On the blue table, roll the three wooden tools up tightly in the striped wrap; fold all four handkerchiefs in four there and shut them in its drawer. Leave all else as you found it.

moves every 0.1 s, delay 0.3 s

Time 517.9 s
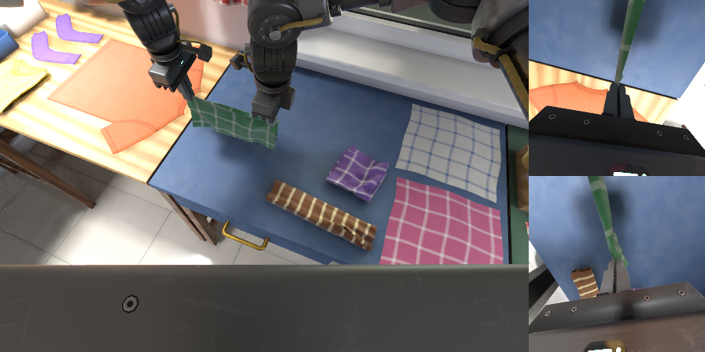C561 R508625350501599511537489592002e561533329 L455625372507599509463511408002e410534325 E500562

R497502493 L497501494501500499500
R497502493502500500500 L497503493
R497503493502500500500 L497504493501500500500
R498505493 L497505492502500500500
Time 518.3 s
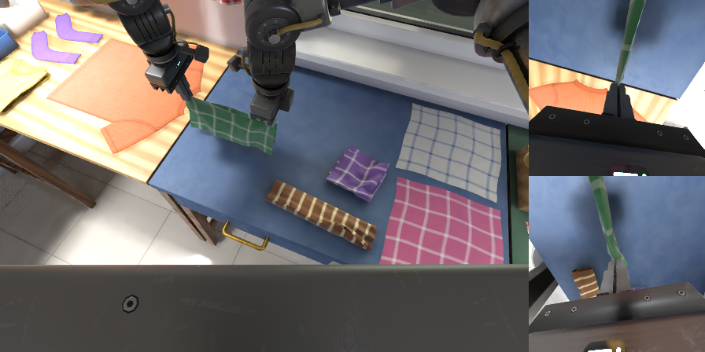C561 R507625348502599513537487592002e560530329 L455625370508599511463513408002e407533324 E500562

R498507492501500499500 L497506492
R497507491502500499500 L497507492502500499500
R496508490502500499500 L496508491
R495508489502500499500 L495509488502500499500
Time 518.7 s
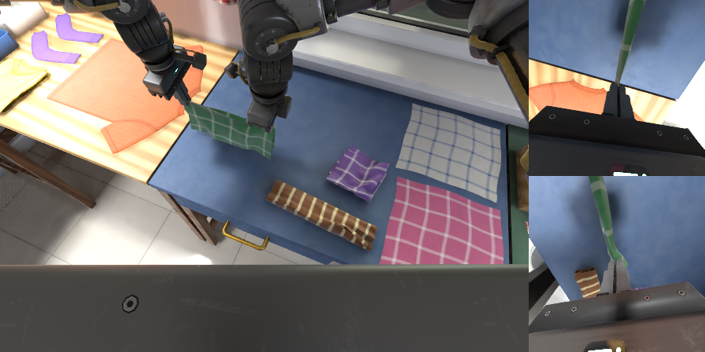C561 R506626346502599515537485592002e559531329 L454626367509599513463516408002e404534323 E500562

R495509486503500498500 L494510486503500499500
R494510484504500498500 L494510484504500498500e483503492
R493511482504500499500 L493511482504500498500e483506492
R493513482503500499500 L493512482503500498500e484506492
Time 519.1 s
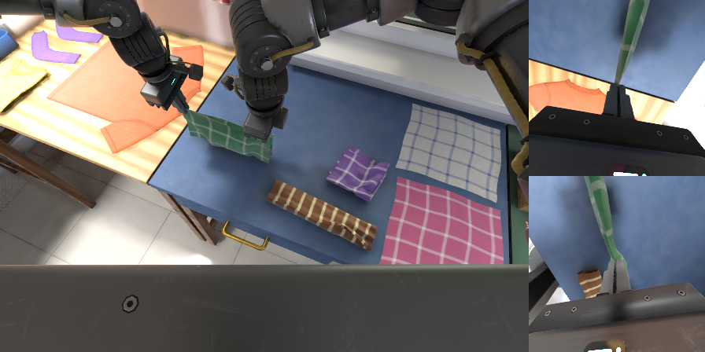C561 R504630342504598518537482591002e556533329 L452630363510598516463518409002e399536321 E500562

R493513482503500499500 L493513482503500499500e483511492
R494515483503500498500 L493514483503500499500e486511493
R493515483503500498500 L493515483503500499500
R493516482503500499500 L493516482503500499500
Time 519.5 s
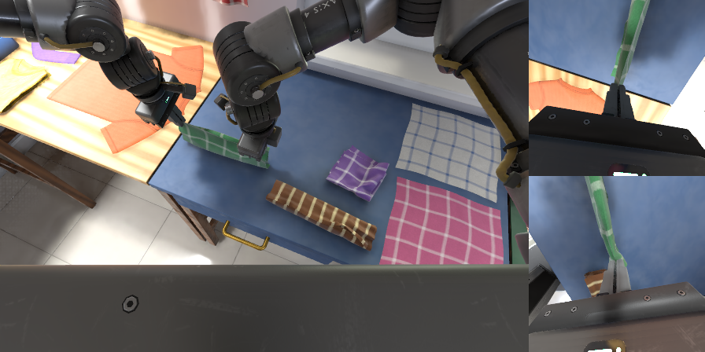C561 R502634335505597523536477590002e550536328 L449634356512597520464524410002e393538319 E500562

R493515483503500499500 L493516482503501499500
R494516483503500499500 L493516483503500498500
R493516483504500498500 L493516483503500498500
R493516483504500498500 L493517484504500498500
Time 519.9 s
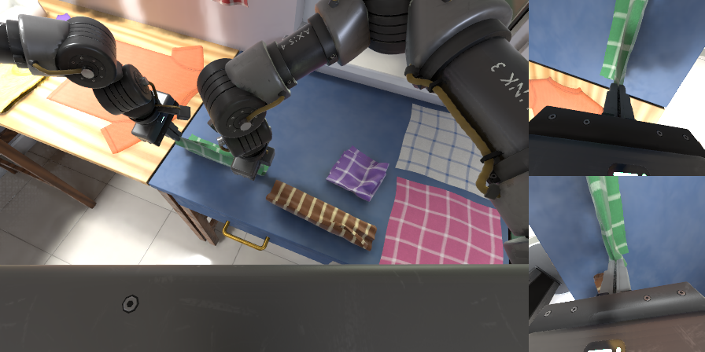C561 R499641328507596527536472589002e542541327 L447641349513596525464528411002e387543315 E500562

R494516483504500498500e475512490 L493517483504500499500
R494516484503500499500 L494516485503500499500
R495515486 L495514486503500499500
R495512488502500500500 L495512487
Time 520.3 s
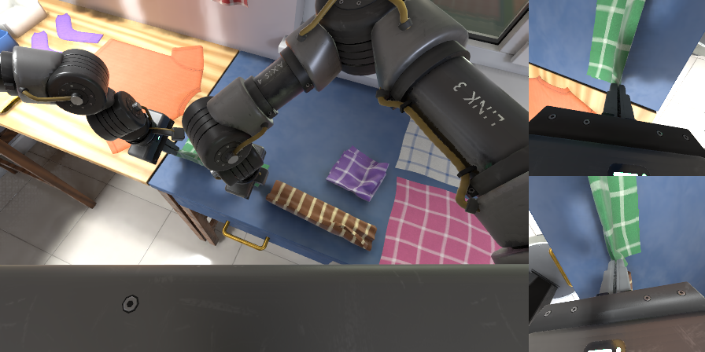C561 R496647322510594532535467588002e534547324 L444647343516594529465533412002e381549311 E500562

R496511488e489514494 L496511488
R496509489501500499500e493520495 L496509490501500500500
R497508490e498523497 L496508491
R497507493e499521497 L497507492
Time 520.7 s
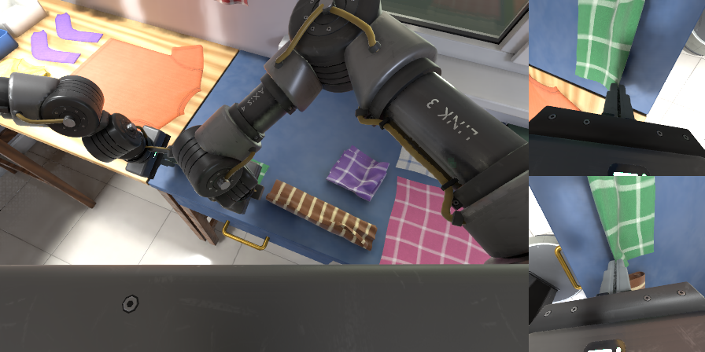C561 R494652316510593535535464586002e526551321 L442652337517593532465536413002e376555308 E500562

R498506494501500500500e499515498 L498506493501500499500
R499503497e500509499 L499503497
Re499503499
hold
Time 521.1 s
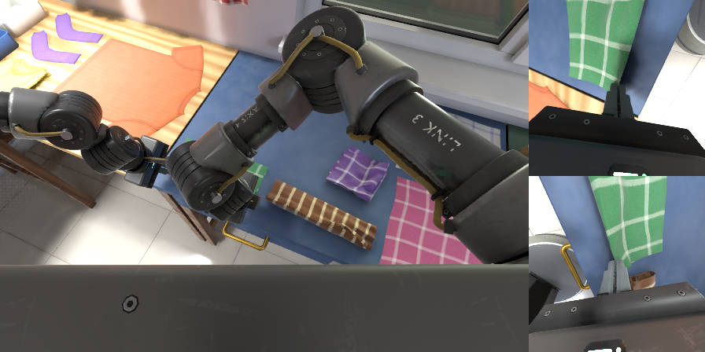C561 R493656313511593535535463586002e525559320 L440656334517593533465537414002e374558305 E500562

hold
hold
hold
R500499499500500500510 L500499499500500501510
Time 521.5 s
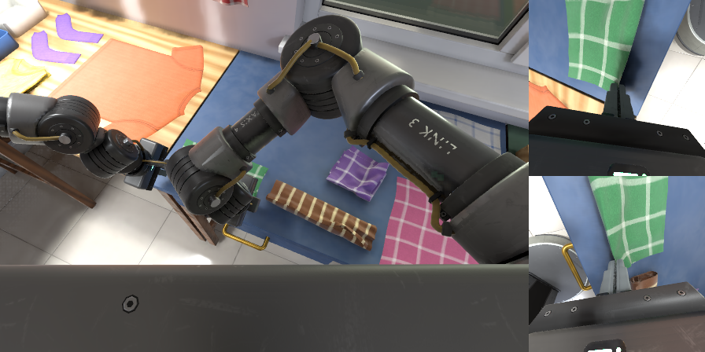C561 R493656312511593536535463586002e524561319 L440656333518593534466538414002e373559304 E500562

hold
R500499499 L500498499499500500500
R500499498499500500506 L500498498499500500505
R499498498 L499498498499500500500
R499497498499500501500 L499498498499500501500
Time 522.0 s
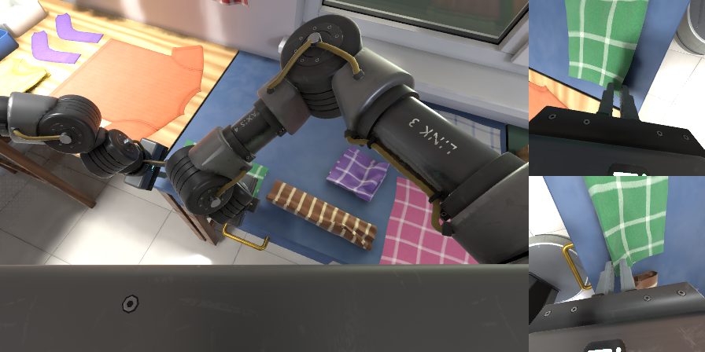C561 R493656312511593536535463586012e524561319 L440656333517593534465537414012e374559305 E500562

R499495498498500501500 L499495498498500501500
R499492497497500501500e501488502 L500492497497500501500
R499489497496500502500e504482504 L499488496496500501500
R499486496496500502503e504479504 L499486495495500502503
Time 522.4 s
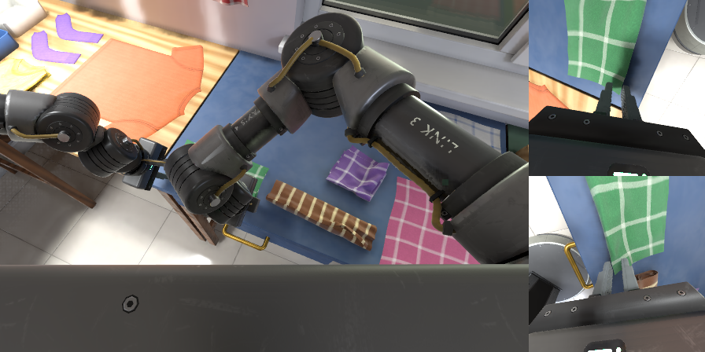C561 R492655311510593535535464586017e525561319 L440655332516593532465536413017e374558305 E500562

R499486497494500502500e508481505 L499485496494500503500
R500487498493499502500e512482507 L500488496494499503505
R503488502493495502500 L501488498495496501500e508483508
R508490505494491501503 L504490498496491500500e510487509
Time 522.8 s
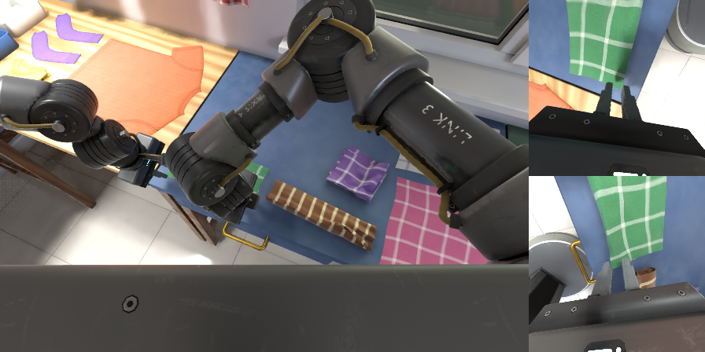C561 R492651310508595530536469588020e526555321 L439651331515595527464530412017e375554306 E500562

R514492510494487500500 L507491499497486499500
R519493514493484499500 L510494498497483498504
R522493519493482499500 L512494499497482497500
R524494521493481499504 L513494498497481497500
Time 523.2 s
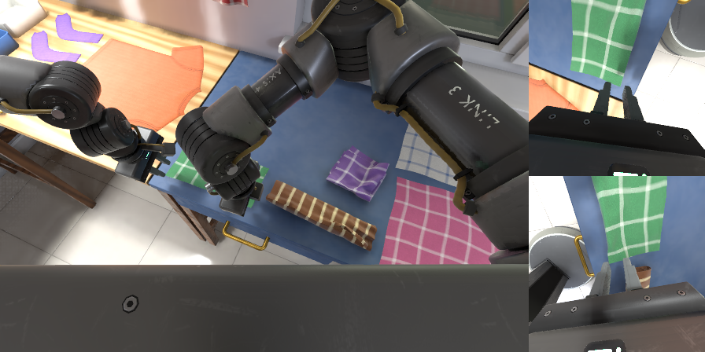C561 R494646311504598522529478593023e532549324 L440646330512597521472524407022e378548309 E500562

R525495521493481500500 L514495498498481497500
R526495522493480500500 L514495497498481498504
R527495523493481499500 L514496497497481498500
R527495522493481499504 L514495498497482497500e518494511
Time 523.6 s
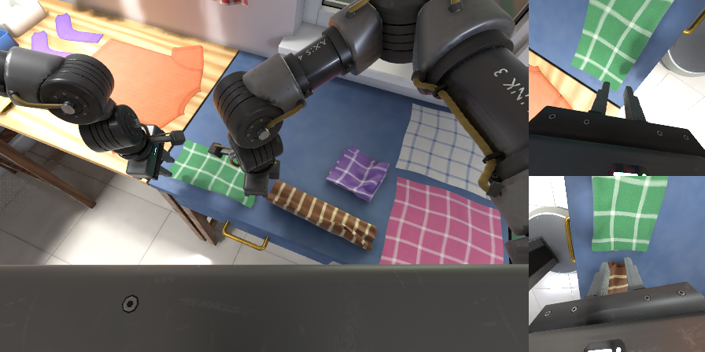C561 R502644318501599513504487599027e547545328 L444644329510597520497521402026e383546313 E500562

R523496519494484499500 L512496499498484497500e516493509
R519496515495487499500 L509497498499487498500e513494507
R511497509497492500500 L506498499499492499500e509499505
L502499499499497500503
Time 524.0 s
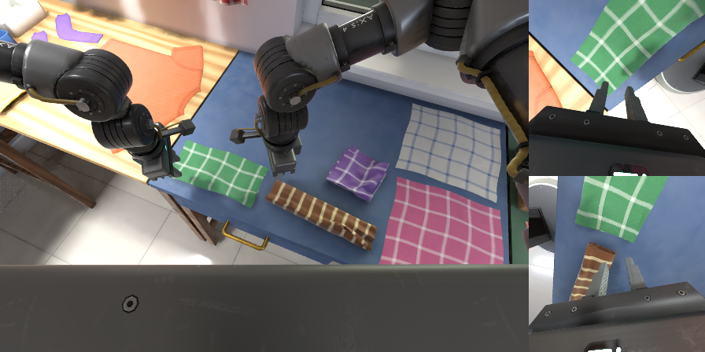C561 R513642327500600503478497598031e563542331 L450642328508598519522517404030e390545317 E500562

hold
hold
hold
hold
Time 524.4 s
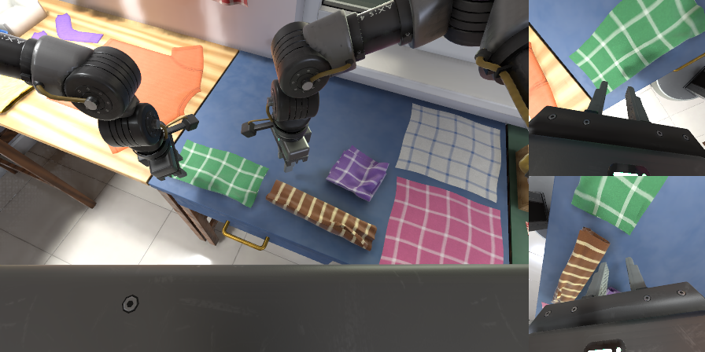C561 R516641330500600499469500595031e569541331 L452642328507598519532516406033e393543319 E500562

hold
B500500505
B500500519
R499500500 L499500500 B500500538
B500500552
B500500556
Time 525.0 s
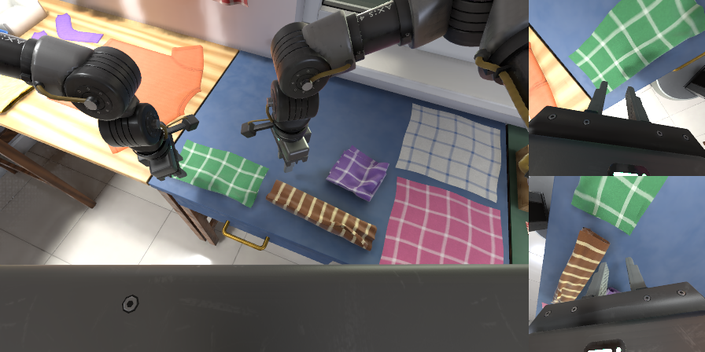C561 R516641330500600500469500595031e569541331 L452642328508598519532516406033e393543319 E500562

B500500548
B500500530
hold
R503500500
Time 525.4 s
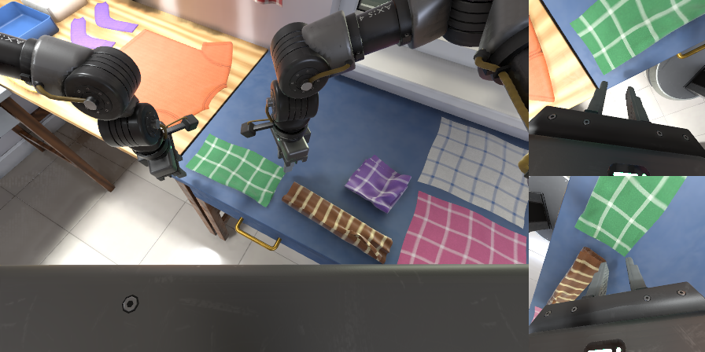C561 R516641330500600500469500595031e569541331 L452642328508598519532516406033e394543319 E500562

hold
L500500500
hold
L500500500
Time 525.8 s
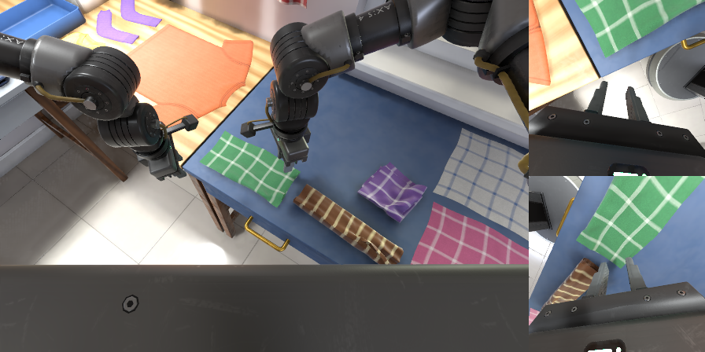C561 R516641330500600500469500595031e569541331 L452642328508598519532516406033e393543319 E500562

hold
hold
hold
hold
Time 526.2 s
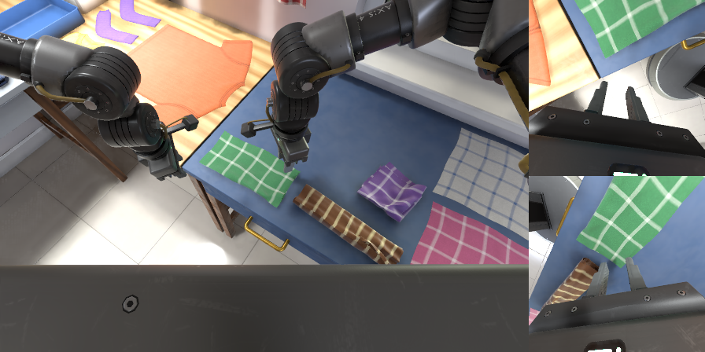C561 R516641330500600500469500595031e570541331 L452642328508598519532516406033e394543319 E500562

R496501507499494501503 L508501498499495499500
R493503514498488502500 L517502497499489497503
R491504521497483504500 L524503496498484496500
R490504523496482504500 L526504496498481495500
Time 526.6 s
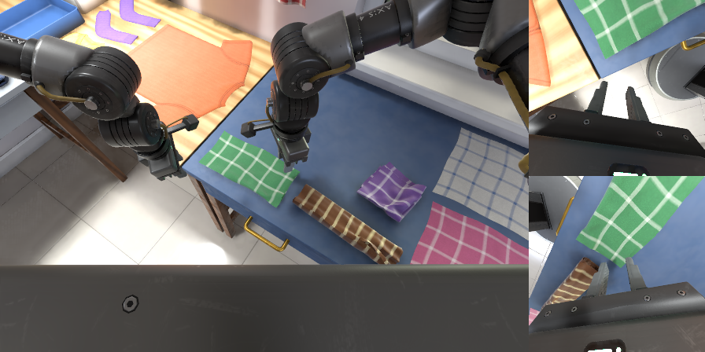C561 R516641330500600500469500595031e569541331 L452642328508598519532516406033e394543319 E500562

R489504524496481504500 L528504496497481495500
R487505522496481504503 L528504496498481495500
R487506519497482504500 L527504497498483495500
R487506516497484504500 L526505498498485496503
